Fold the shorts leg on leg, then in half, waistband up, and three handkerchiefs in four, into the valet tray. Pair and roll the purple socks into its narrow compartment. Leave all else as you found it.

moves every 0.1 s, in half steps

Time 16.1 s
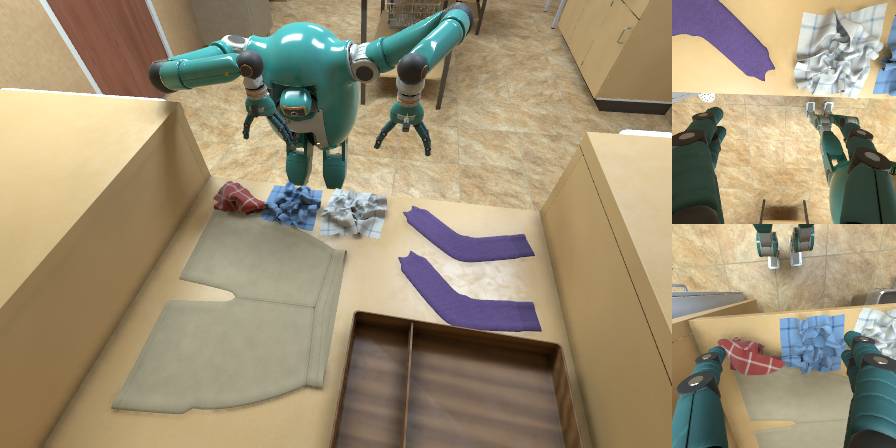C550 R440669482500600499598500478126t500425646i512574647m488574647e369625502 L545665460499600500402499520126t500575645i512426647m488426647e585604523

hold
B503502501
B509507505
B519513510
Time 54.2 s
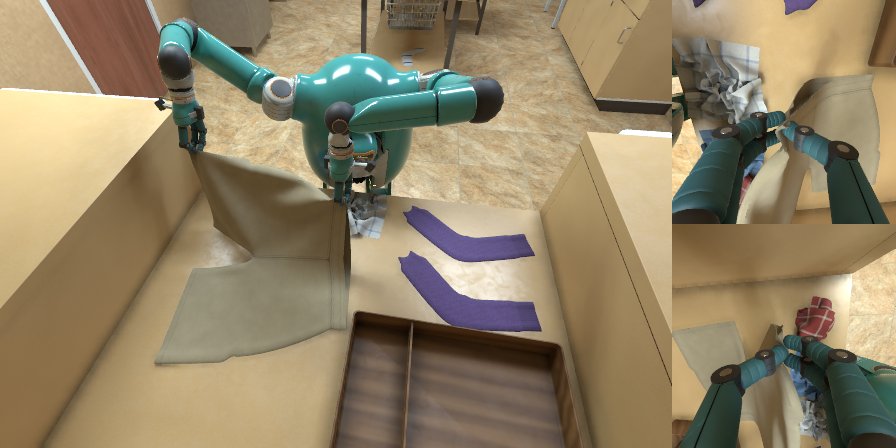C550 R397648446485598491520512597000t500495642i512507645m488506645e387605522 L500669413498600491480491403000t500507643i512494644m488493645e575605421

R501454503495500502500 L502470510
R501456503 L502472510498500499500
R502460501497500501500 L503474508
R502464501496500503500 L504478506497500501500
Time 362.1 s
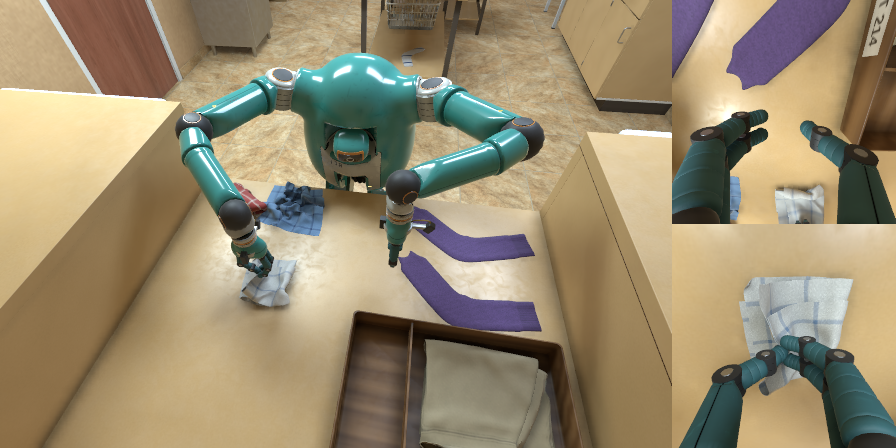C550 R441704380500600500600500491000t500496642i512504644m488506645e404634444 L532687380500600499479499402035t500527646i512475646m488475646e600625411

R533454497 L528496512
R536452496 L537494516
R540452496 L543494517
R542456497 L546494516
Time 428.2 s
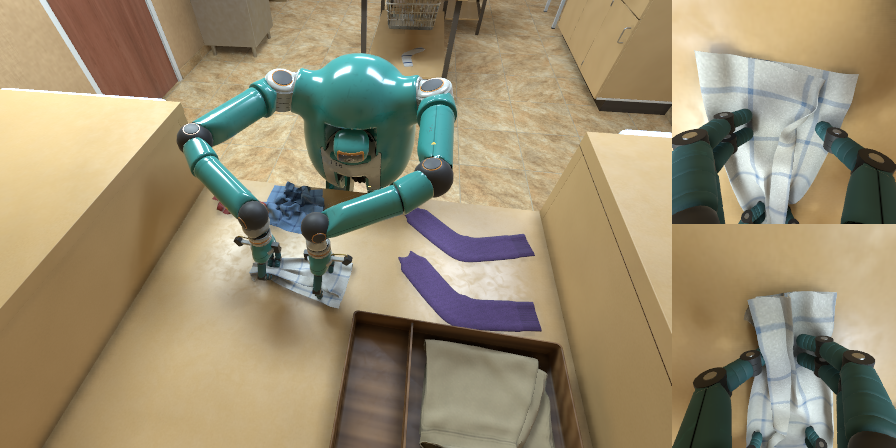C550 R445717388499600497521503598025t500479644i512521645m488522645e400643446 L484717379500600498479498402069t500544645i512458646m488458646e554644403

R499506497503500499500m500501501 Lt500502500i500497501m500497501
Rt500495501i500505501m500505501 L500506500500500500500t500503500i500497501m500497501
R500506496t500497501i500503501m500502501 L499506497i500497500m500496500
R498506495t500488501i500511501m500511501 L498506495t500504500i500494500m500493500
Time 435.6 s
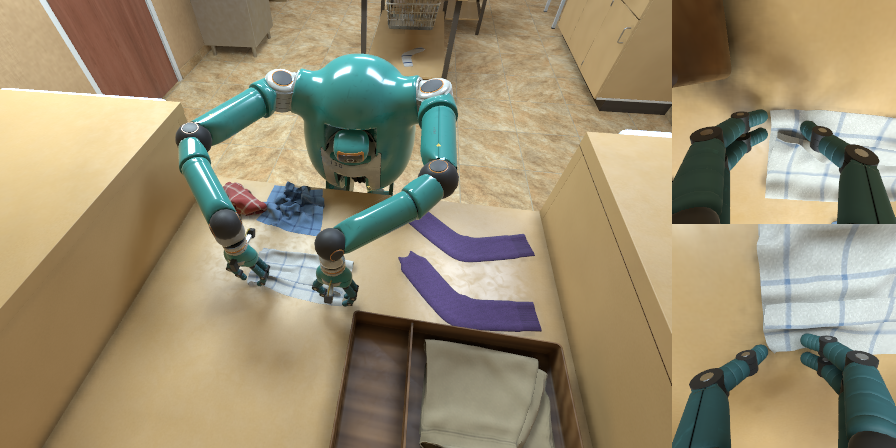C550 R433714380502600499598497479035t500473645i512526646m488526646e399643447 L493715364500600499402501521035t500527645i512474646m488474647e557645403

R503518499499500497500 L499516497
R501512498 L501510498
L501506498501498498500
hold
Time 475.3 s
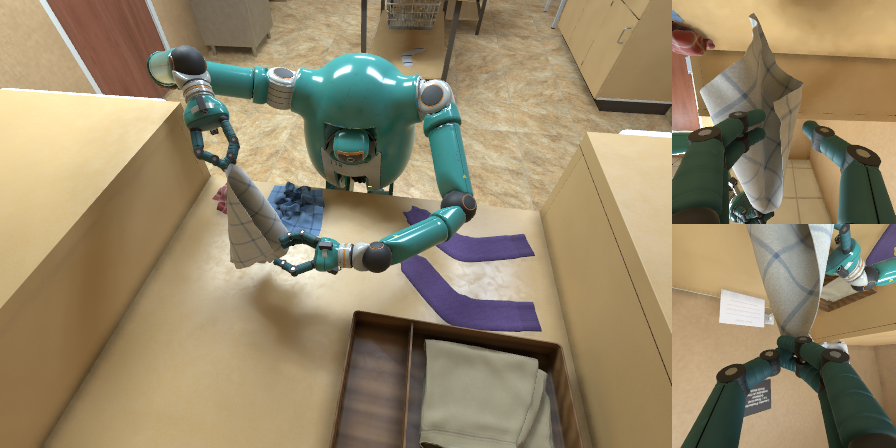C550 R440616387533553422592500539000t500500642i512501644m488501644e380614488 L461678377402511517483500402040t500529646i512472647m488472647e579680412

L465504502500498500500i500501500
L468504502500496500500t500495499i500504499m500503499
L469504500500492500500t500497500i500503500m500503500
L469502500500492500500t500495499i500504499m500504499
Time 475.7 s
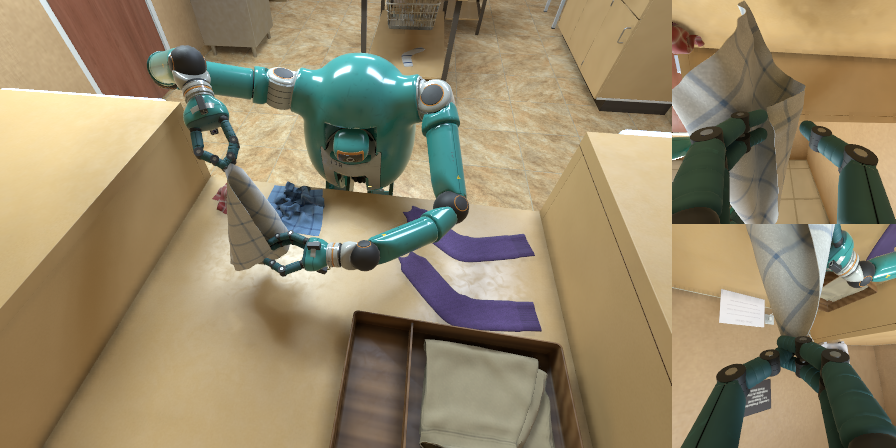C550 R440616387533553422592500539000t500500642i512501644m488501644e380614488 L454679377402511514486500401034t500526645i512474647m488474646e573680411

L469502500500492500500t500499500i500502500m500502500
L471504499500492500500t500497499i500502499m500502499
L476504499500494500500t500501500i500500501m500501500
L485500499
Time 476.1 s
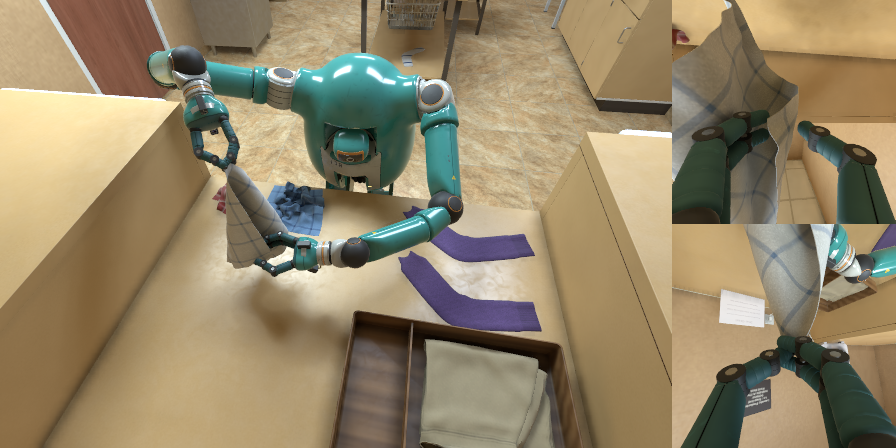C550 R440616387533553422592500539000t500500642i512501644m488501644e380614488 L448679377401511509491500400031t500524645i512476646m488476646e570680411

L496500500500498500500m500500501
hold
Lt500498500i500503499m500502500
Lt500496499i500505498m500503499
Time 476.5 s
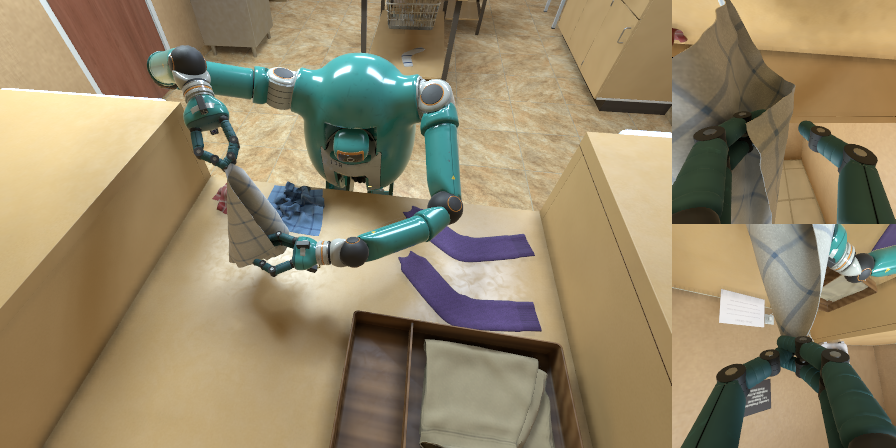C550 R440616387533553422592500539000t500500642i512501644m488501644e380614488 L448679377401511509491500400030t500524645i512477647m488477647e569680411

Lt500498501i500502500m500502500
Lt500496499i500504499m500504499
Lt500499501i500502501m500502501
Lt500496499i500502499m500502499
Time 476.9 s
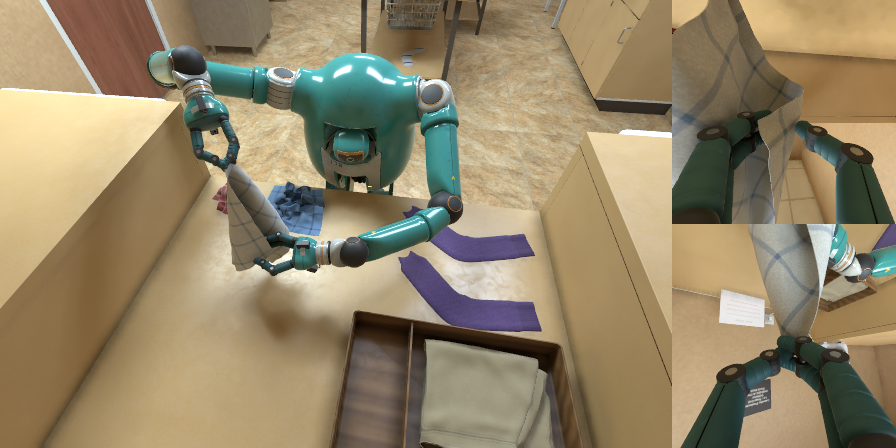C550 R440616387533553422592500539000t500500642i512501644m488501644e380614488 L448679377401511509491500400024t500521645i512480646m488480646e569680411

Lt500490497i500507498m500507498
Lt500499500i500501500m500501500
Lt500497500i500503500m500503500
Lt500505502i500497502m500498502
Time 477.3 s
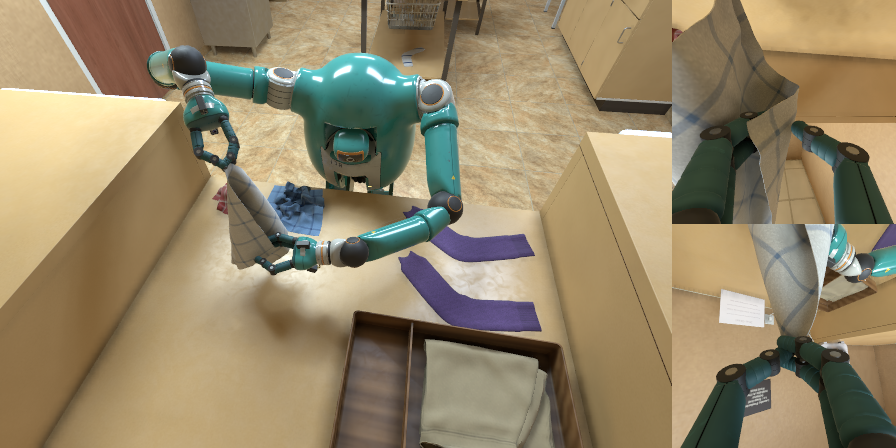C550 R440616387533553422592500539000t500500642i512501644m488501644e380614488 L448679377401511509491500400016t500517644i512483646m488483646e569680411

Lt500501501i500501501m500501501
Lt500498500i500501500m500501500
Lt500498500i500503500m500503500
Lt500497499i500503499m500504499
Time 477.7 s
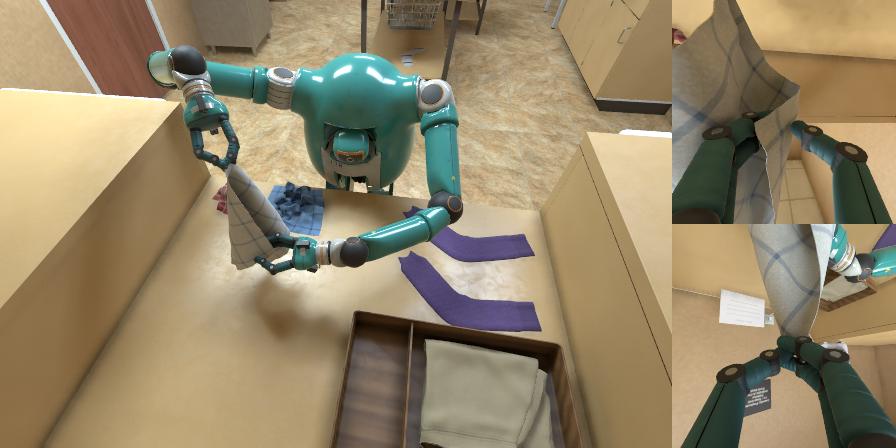C550 R440616387533553422592500539000t500500642i512501644m488501644e380614488 L448679377401511509491500400015t500516645i512484646m488484646e569680411

Lt500490496i500509497m500509497
Lt500498500i500502500m500502500
Lt500493498i500505499m500505499
Lt500490496i500508497m500508497
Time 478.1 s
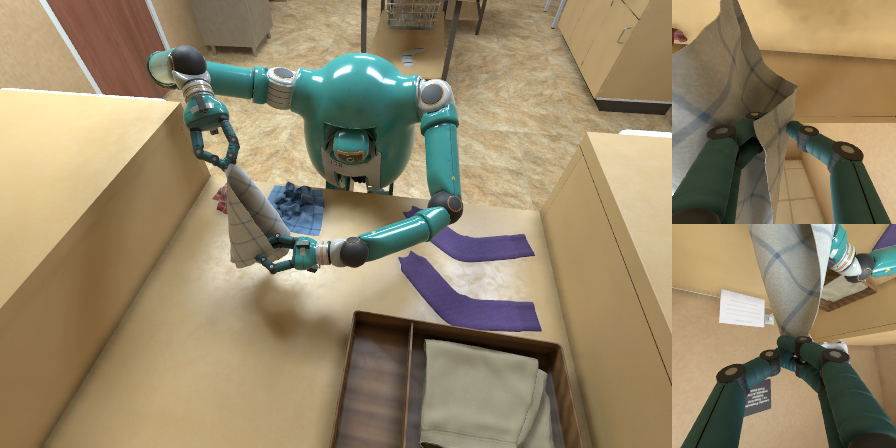C550 R440616387533553422592500539000t500500642i512501644m488501644e380614488 L448679377401511509491500400002t500509643i512490645m488490645e569680411

Lt500487494i500511496m500511496
Lt500488495i500511496m500511496
Lt500489495i500510496m500510496
Lt500488494i500511496m500511496
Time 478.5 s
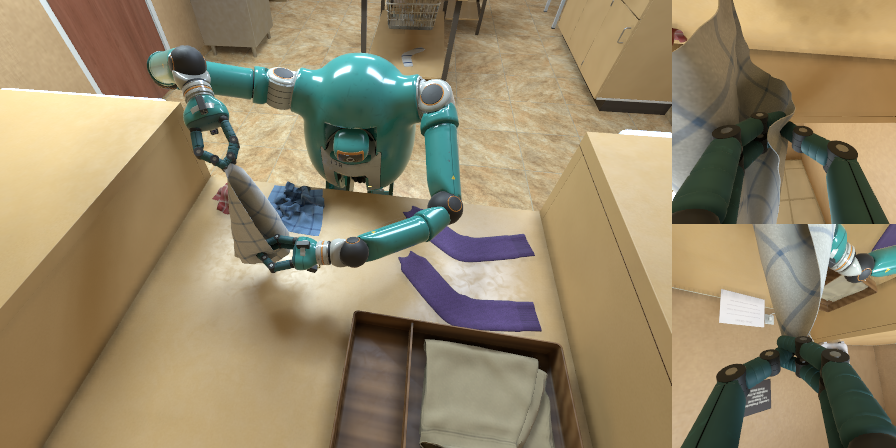C550 R440616387533553422592500539000t500500642i512501644m488501644e380614488 L448679377401511509491500400000t500504641i512495644m488494644e569680411

Lt500487493i500512495m500512495
Lt500487493
Lt500486493
Lm500512495
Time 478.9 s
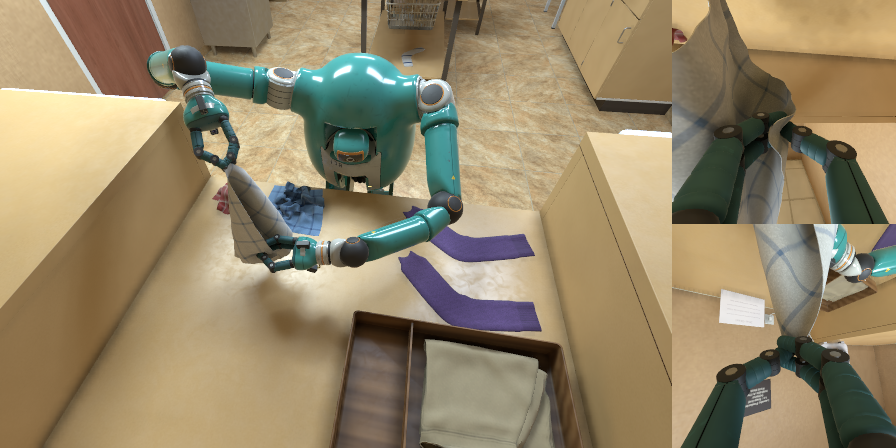C550 R440616387533553422592500539000t500500642i512501644m488501644e380614488 L448679377401511509491500400000t500503641i512495644m488495644e569680411

Li500512494m500513494
Lt500486492
Li500513494
hold
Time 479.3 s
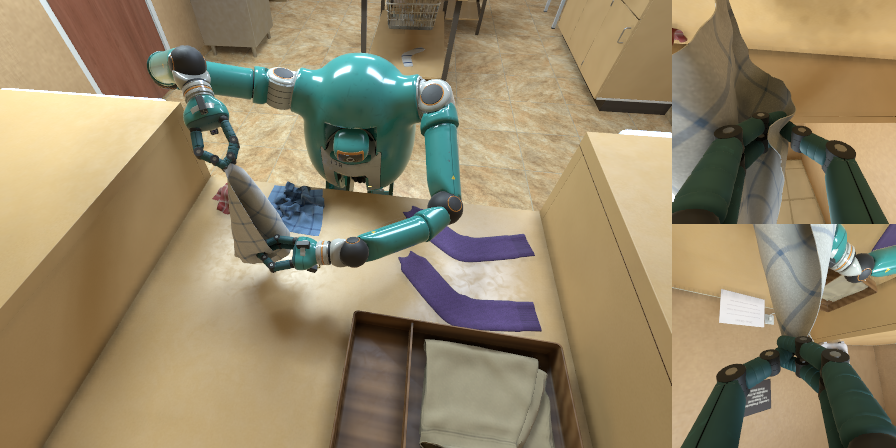C550 R440616387533553422592500539000t500500642i512501644m488501644e380614488 L448679377401511509491500400000t500503642i512495644m488495645e569680411

hold
hold
hold
hold
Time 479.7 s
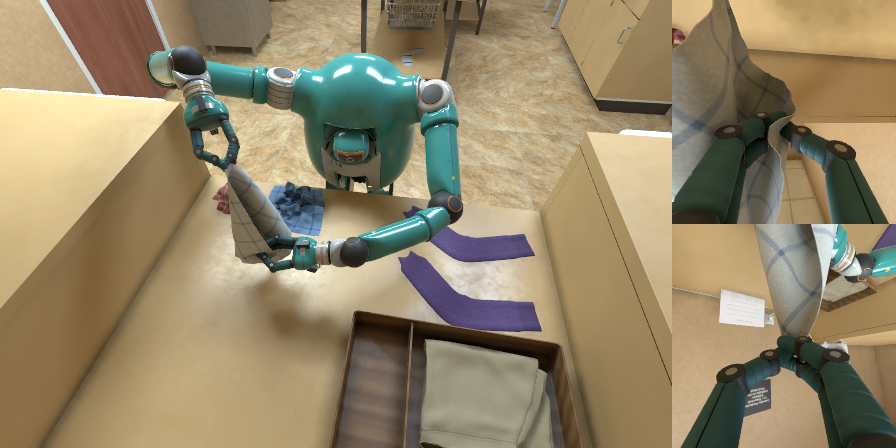C550 R440616387533553422592500539000t500500642i512501644m488501644e380614488 L448679377401511509491500400000t500503642i512496644m488495645e569680411

hold
hold
hold
hold
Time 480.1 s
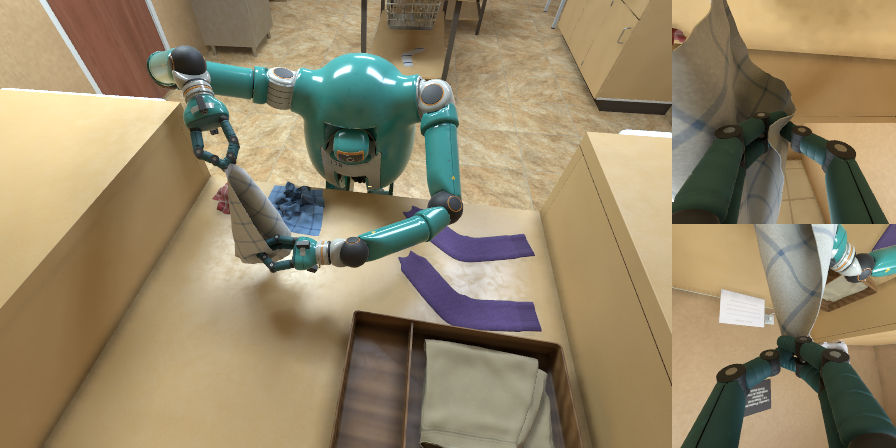C550 R440616387533553422592500539000t500500642i512501644m488501644e380614488 L448679377401511509491500400000t500503642i512496644m488495645e569680411

hold
hold
R497510505502504501500 L530478499495498493500
R495522513502506501500 L563456500491494487500
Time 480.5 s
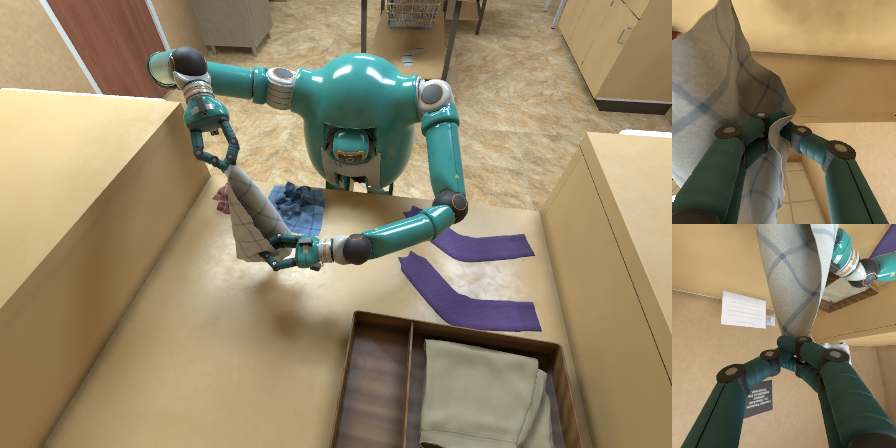C550 R440617388532553422593500537000t500500642i512501644m488501644e380614488 L452676377401514507493498400000t500503642i512496644m488495645e572678410

R495524518502508501500 L580442500488494483500
R494526517504510500500 L580444502489494481500e584422489
R493526514504510500500 L576444500488494480500
R492528512504510500500 L571450502488494480500
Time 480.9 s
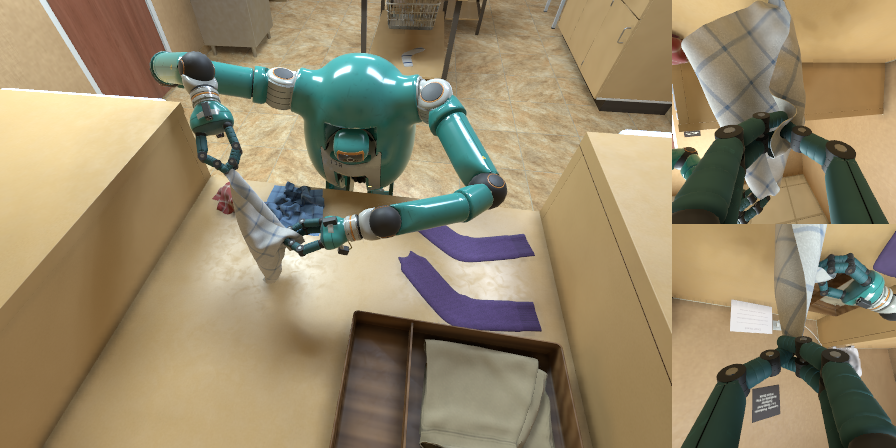C550 R439622391527555421595499532000t500501641i512501644m488501644e379615492 L467666377403526501497491400000t500503642i512496644m488495645e591661408

R495524513504510500500 L558454505486492479500
R498520513504510500500 L546462507486492479500
R497518510504510502500 L534468508487492478500
R496518507504510500500 L529474510487492478500
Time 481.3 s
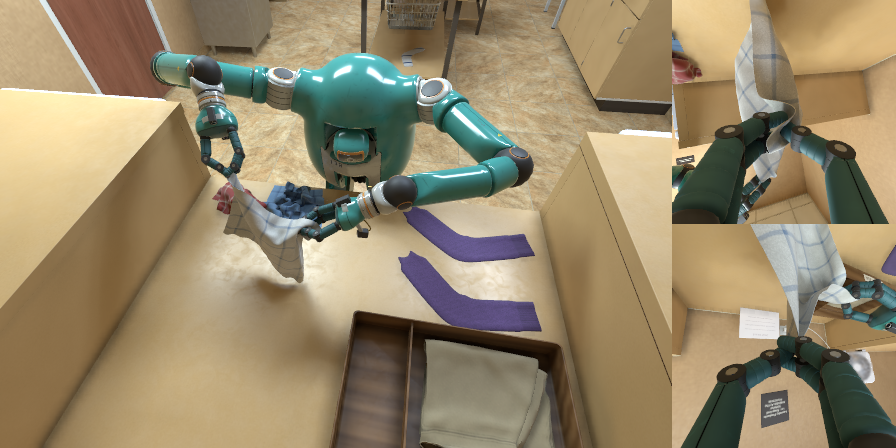C550 R438627393521557421597499525000t500501641i512501644m488501644e378615493 L478659378409540492500481402000t500503642i512496644m488495645e601643409

R496516507504510500500 L526472511485492477500m500514493
R498516508504510500500 L524474510485492477500
R500516509504512502500 L522474509485492477500
R500516509504512502500e503492499 L522476509486492475500
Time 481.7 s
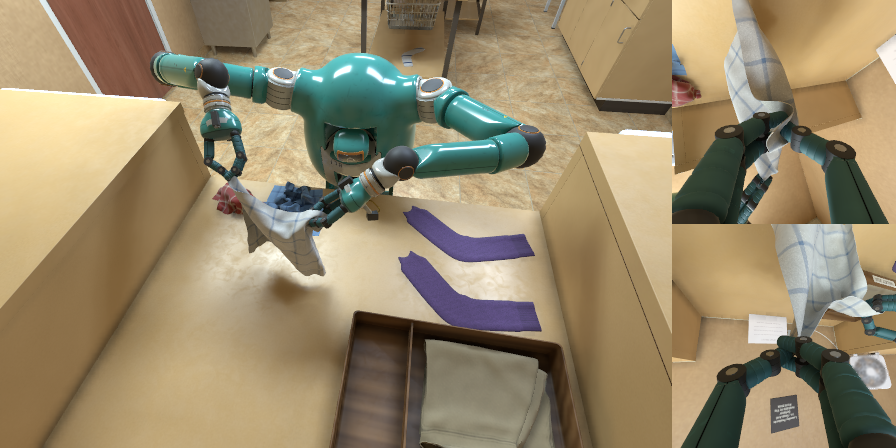C550 R437631395513560421599499516000t500501641i512501644m488501644e378615493 L484653380419555480502468405000t500503642i512496644m488495645e603630411

R498516508506512501500 L522478509486492475500
R498514508504512500500 L520478513485492477500
R499518506504512500500 L520482510483490476500
R499514506504510500500 L517480511483490476500t500486492
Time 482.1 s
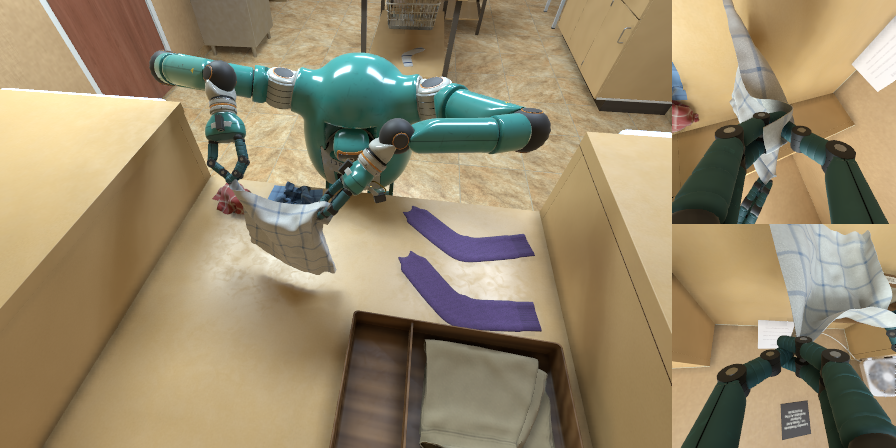C550 R437635397507563422600498507000t500501641i512501644m488501644e379614492 L489649382432565467502457410000t500503642i512496644m488495645e603620413

R499512506506510501500 L515480510485490477500
R499512506506512501500 L512484511486492475500
R500512504504512500500 L512484508486492475500
R500512504504512502500 L511486510485490477500
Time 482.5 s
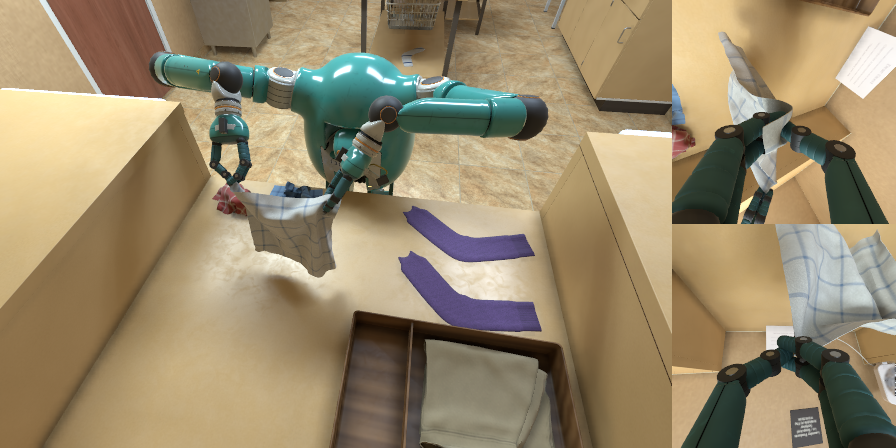C550 R436637398500565424600498499000t500501641i512501644m488501644e380614489 L492645384446572456499447415000t500503642i512496644m488495645e599613414

R500510504504510502500 L511488510485490477500
R500508504504510500500 L509488509485492477500
R500508504504510500500 L505490507487492478500e470464505
R501506503504510500500 L505494507486492479500
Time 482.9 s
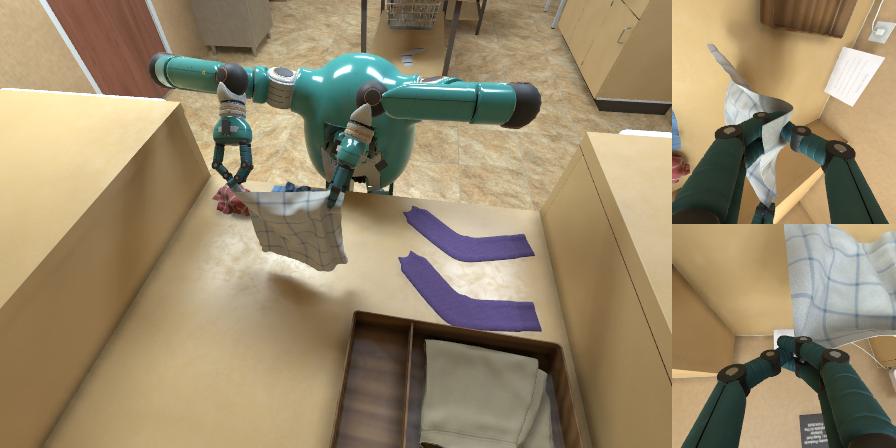C550 R436639399494568426600499491000t500501641i512501644m488500644e381613486 L494643385462574445495439421000t500503642i512496644m488495645e592605415

R499506502504510500500 L504494506486492479500
R499504502504510500500 L504494506488492480500
R499504502504510502500 L502496505488492480500
R502502501504510502500 L500498504488492480500
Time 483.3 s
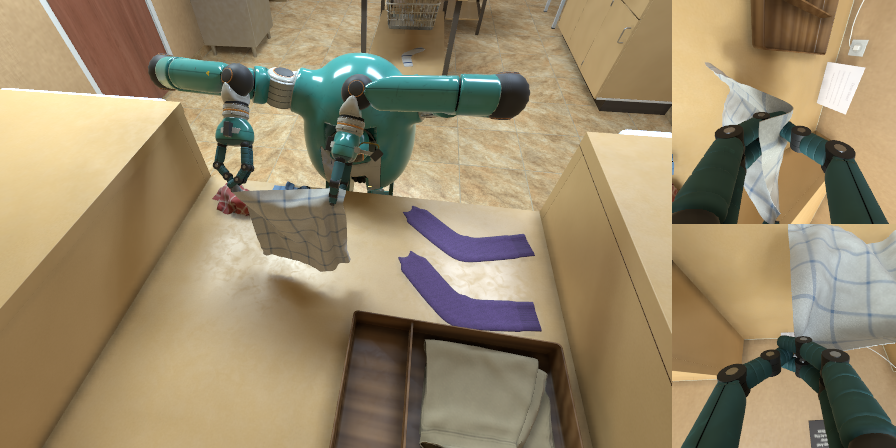C550 R436640399489569429599500485000t500501641i512501644m488500644e382613483 L495642386474573437490433426000t500503642i512496644m488495645e585600416

R502502501503510499500 L500498504489492481500
R500500500503508499500 L500500504490494484500
L499500502492496489500
hold
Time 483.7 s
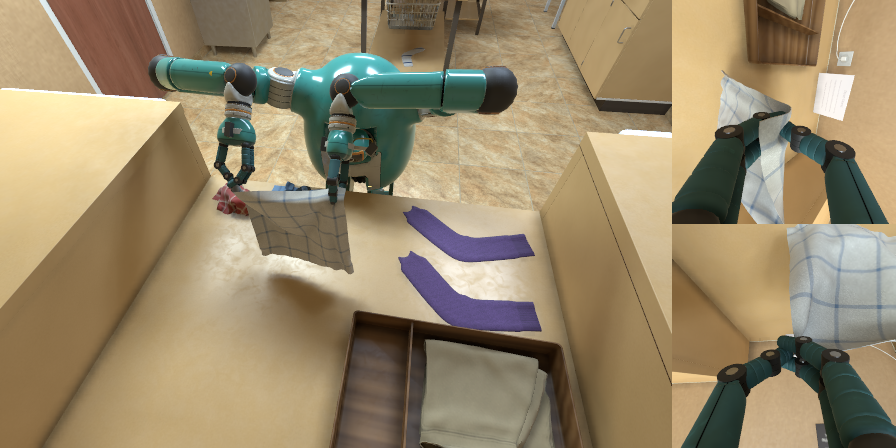C550 R436640399486571431598500479000t500501641i512501644m488500644e383612480 L495642387486570430485429431000t500503642i512496644m488495645e578597416

hold
hold
hold
hold
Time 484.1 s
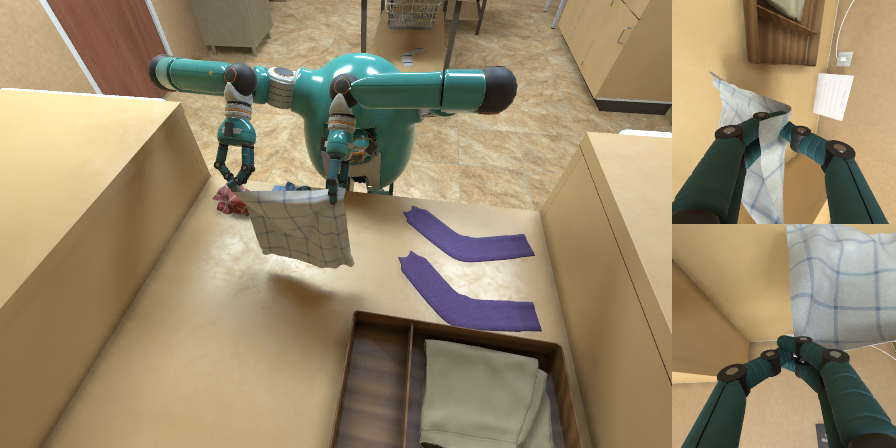C550 R436640399486571431598500479000t500501641i512501644m488500644e383612480 L495642387486570430485429431000t500503642i512496644m488495645e578597416

hold
hold
hold
hold
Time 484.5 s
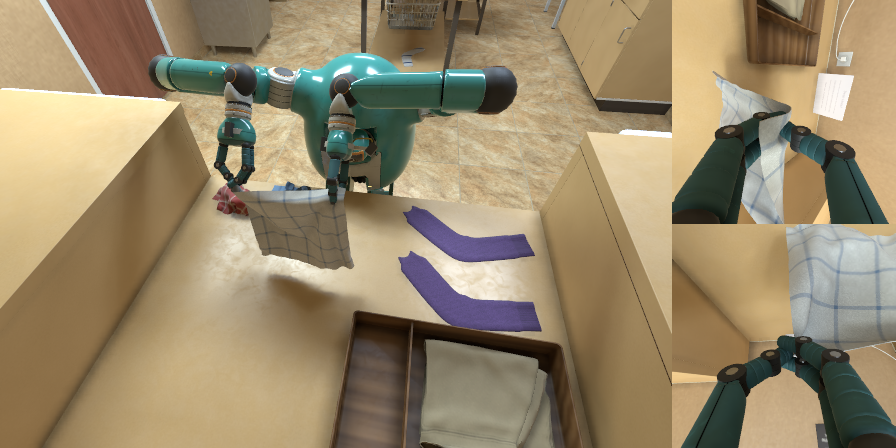C550 R436640399486571431598500479000t500501641i512501644m488500644e383612480 L495642387486570430485429431000t500503642i512496644m488495645e578597416

hold
hold
hold
hold
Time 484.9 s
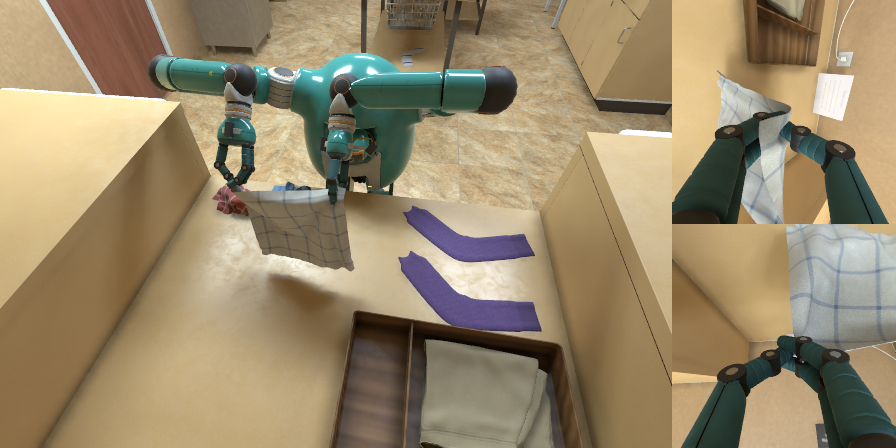C550 R436640399486571431598500479000t500501641i512501644m488500644e383612480 L495642387486570430485429431000t500503642i512496644m488495645e578597416

hold
hold
hold
hold
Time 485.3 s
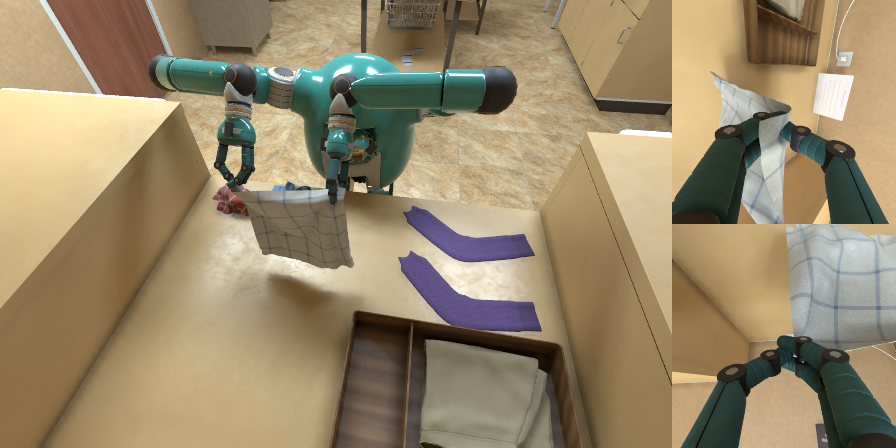C550 R436640399486571431598500479000t500501641i512501644m488500644e383612480 L495642387486570430485429431000t500503642i512496644m488495645e578597416

hold
R499502502 L498500504
R495508515 L492508516
R488514528 L486514529
R483520529 L483518529
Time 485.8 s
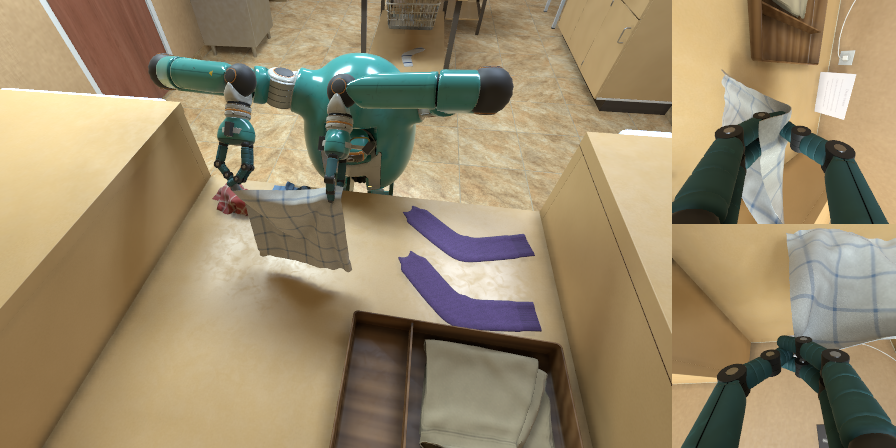C550 R434642403486571431598500479000t500501641i512501644m488500644e382613483 L494644390486570430485429431000t500503642i512496644m488495645e576597416

R483522520 L483522520
R487528504 L485528503
R488532489 L488534489
R488534476 L489536477
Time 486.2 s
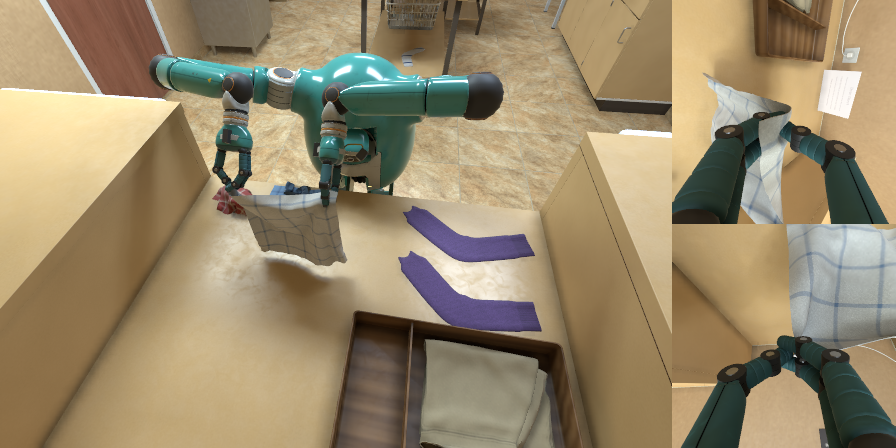C550 R431648403486571431598500479000t500501641i512501644m488500644e380615487 L490650391486570431485429431000t500502641i512496644m488495645e572599414

R489534470 L489536470e492518489
R491536469 L489534468e496518489
R493534470 L493534470e496520489
R494534468 L494534468e497524487
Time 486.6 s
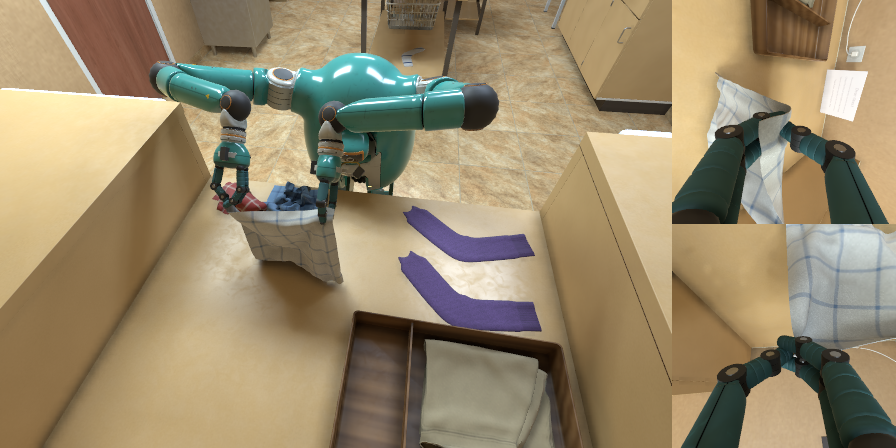C550 R429656396486571431598500479000t500501641i512501644m488500644e379618484 L488658384486570431485429431000t500502641i512496644m488495645e570603412

R492534467e504510479 L493534465e496522489
R493534465e503510481 L493534465
R493532465 L492532467
R492534467 L495534466
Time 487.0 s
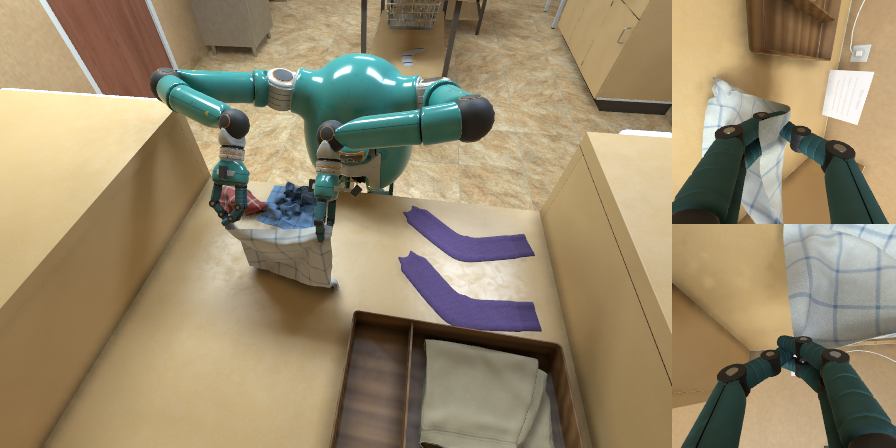C550 R428663389486571431598500480000t500501641i512501644m488500644e380621480 L487665376486571431485429431000t500502641i512496644m488495645e569609409

R494530468 L494532468
R494532468 L494532468
R493532470 L494532468
R493532470 L493532470
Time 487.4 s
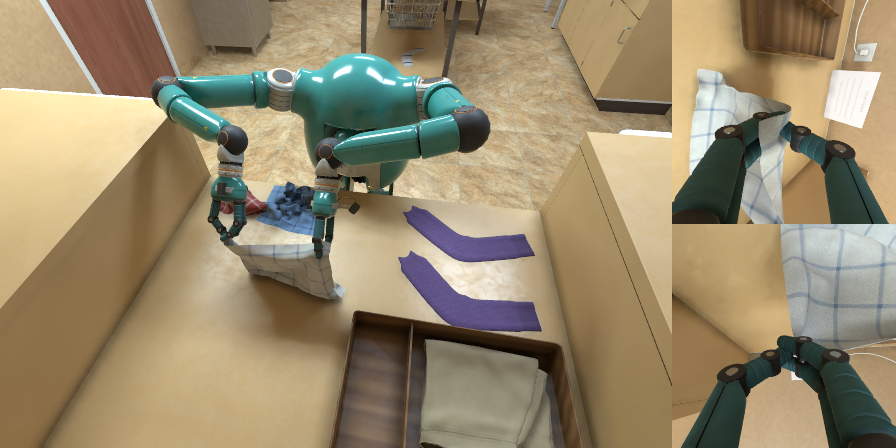C550 R426670382486571431598500479000t500501641i512501644m488500644e381625475 L486672369486571431485429431000t500502641i512496644m488495645e567614407

R493530470 L493532470
R495530470m500489494 L495530470
R494528472 L496528473
R495526475 L495524475e492512498
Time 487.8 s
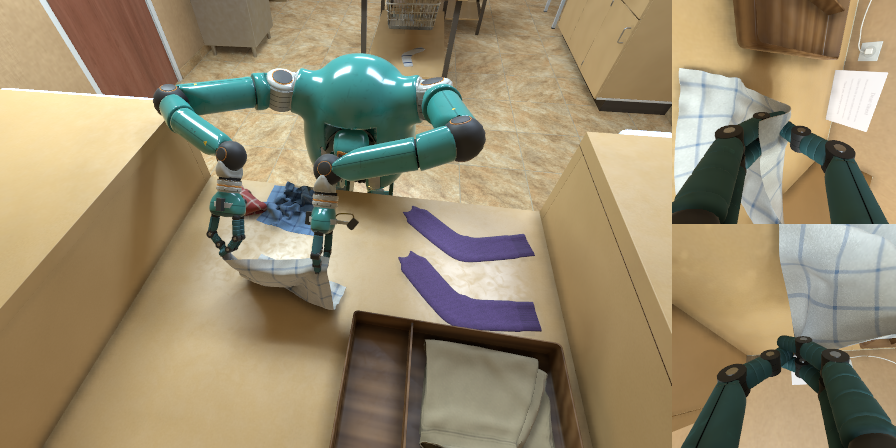C550 R425677376486571431598500480000t500501641i512501644m488500644e382628471 L484679363486571431485429431000t500502641i512496644m488495645e566619406

R496522478 L496522478
R497512487 L496512487
hold
R500500500 L500500500
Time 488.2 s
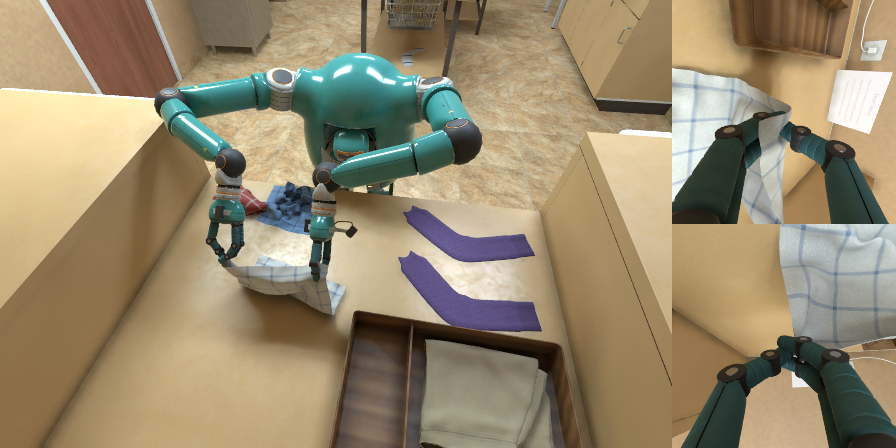C550 R424679374486571431598500480000t500501641i512501644m488500644e383630469 L483681361485571431485429431000t500502641i512496644m488495645e565620405

hold
hold
hold
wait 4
R500502500501504498500 L495502484500504500500
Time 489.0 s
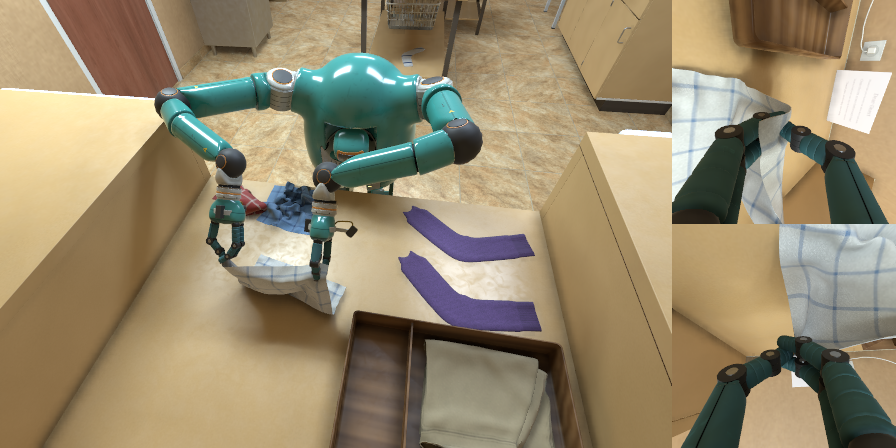C550 R425679374485571431598500479000t500501641i512501644m488500644e383630469 L483681361485570431485429431000t500502641i512496644m488495645e565620405

R501506498503508499500 L488506467500508500500
R501510498503510499500 L485508459500510500500
R501510498503512499500 L487508460500510500500
R498512499504512500500 L489510465500512500500
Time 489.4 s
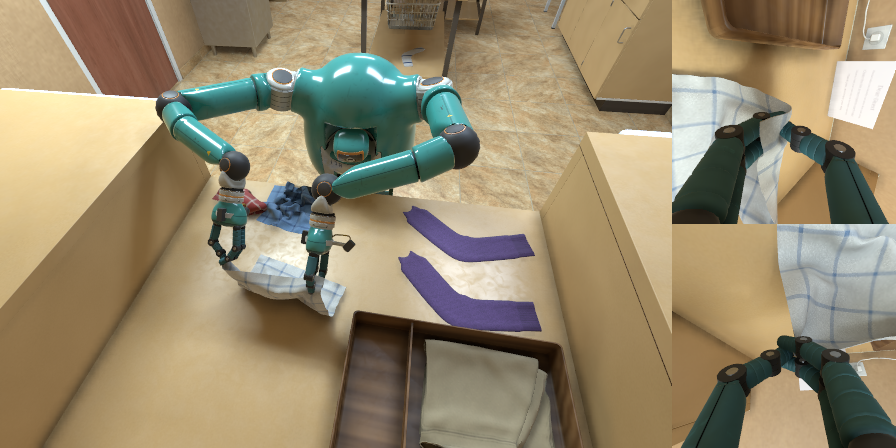C550 R424681373481572434596500472000t500501641i512501644m488500644e384631467 L480683352480571432480429432000t500502641i512496644m488495645e564623405

R501514498505512498500 L490512470500512500500
R503514499505512498500 L492512471500512500500
R503516499504512500500 L493512474498512499500
R501516498503512499500 L494516481498512499500
